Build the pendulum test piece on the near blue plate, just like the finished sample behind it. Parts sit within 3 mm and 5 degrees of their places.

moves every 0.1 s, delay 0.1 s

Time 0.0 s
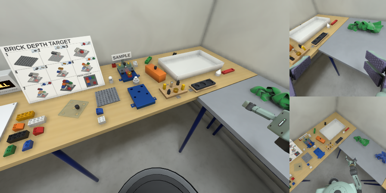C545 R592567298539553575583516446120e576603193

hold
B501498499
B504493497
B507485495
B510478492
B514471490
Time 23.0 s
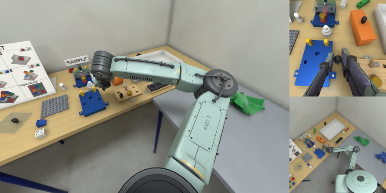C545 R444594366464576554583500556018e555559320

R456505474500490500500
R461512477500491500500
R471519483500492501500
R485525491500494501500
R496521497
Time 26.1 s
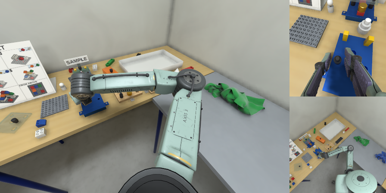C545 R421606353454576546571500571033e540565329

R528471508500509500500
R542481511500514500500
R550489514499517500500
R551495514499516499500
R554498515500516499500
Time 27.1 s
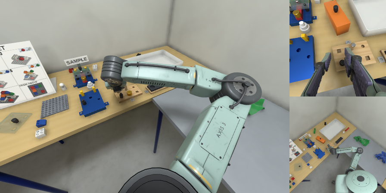C545 R467597366481577561596500529033e565557311

R505532501500502500500
R501521500
R500510499
hold
R500500500
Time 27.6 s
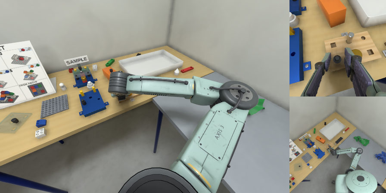C545 R469609366483577562597501526033e568564310

hold
hold
R500500500500500499476
hold
R500500500500500500500
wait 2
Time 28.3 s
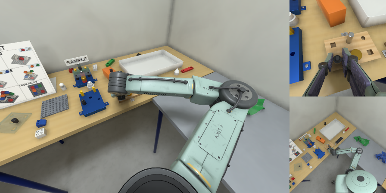C545 R469609366483577562597500526019e568564310

hold
hold
hold
R500498500
R500490500
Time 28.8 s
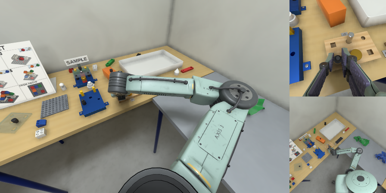C545 R469609366483577562597500526018e568564310

R499480500
R495470500500497500500e497483498
R488466499500494500500
R473474496500492500500
R458487495500491500500
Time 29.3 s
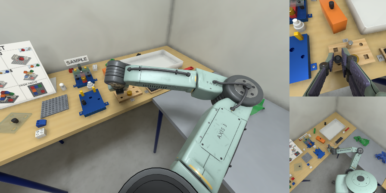C545 R468599366482577562596500529018e567558310

R451497494500491500500
R451501494500491500500e466494522
R457509495500492501500
R465518495500492501500
R480524497501494501500
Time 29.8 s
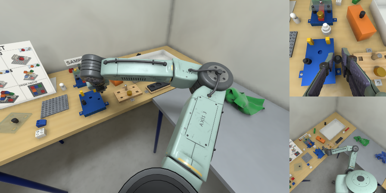C545 R443596363472577557589500545018e550555322

R493523499501496500500
R500515499
hold
hold
hold
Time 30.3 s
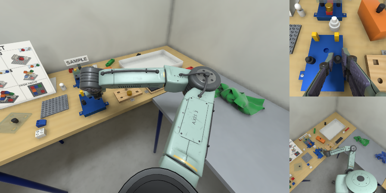C545 R437604362468577556586499551018e547560324

R500501501499500501500
R500502501
R500503501
R500504500
R500505500
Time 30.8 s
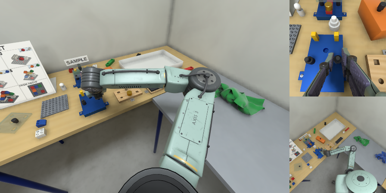C545 R437605362467577555586501551018e548561324

R500505500
R500504500
R500504500
R500504500
R500505500
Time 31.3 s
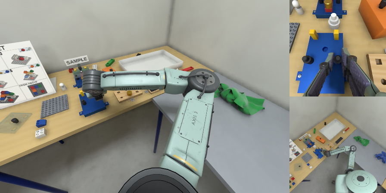C545 R437608362467577555586501551018e548562324

R500504499
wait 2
R500501500
hold
R500501500500501500512
hold
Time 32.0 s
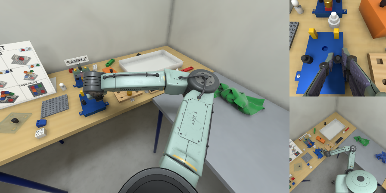C545 R437609362467577555586501551018e548563325

hold
hold
hold
hold
R500493500
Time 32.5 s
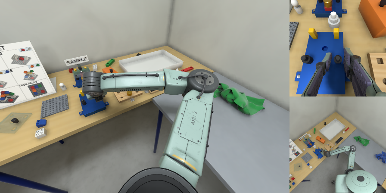C545 R437609362467577555587501550030e548563325

R501479500
R508469505500501500500
R520469512500504500500e513484489
R531478518500507500500e519489486
R539487523501509500500e524496484
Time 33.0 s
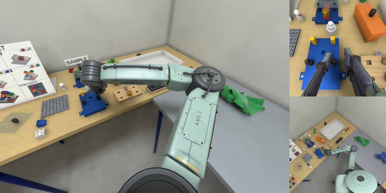C545 R441598365469577556588501548031e550558322

R542495525501509500500e524502484
R543497526501509500500e524504484
R543498525500509500500e522503484
R542501524500509500500e519503485
R535512520501507500500
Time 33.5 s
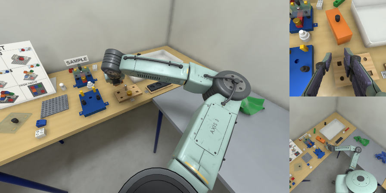C545 R461594376477576561594501534031e563558314

R519527511501504500500
R507534505
R502530501
R501519499
R500508499
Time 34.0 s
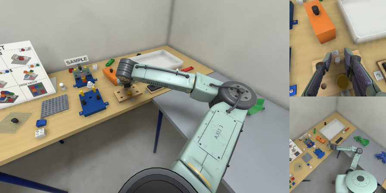C545 R473606383482576563596501526031e568566311

R500502500
hold
hold
R500500500500500500477
hold
hold
